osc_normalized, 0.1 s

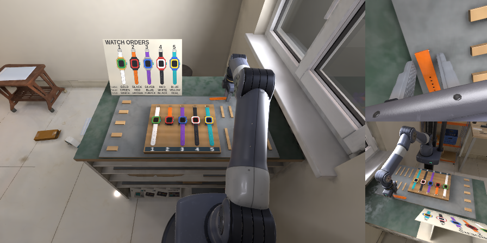R 697 -102 881, 0 0 -100, -100 -6 0, 34. Base. Head 0 52. Camera 17 153 1522, 62 0 -79, 0 -100 0

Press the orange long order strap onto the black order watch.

[-0.001, 0.002, -0.006, 0.000, 0.000, 0.000, 0.80, 0.000, 0.000, 0.000, 0.000, 0.000]
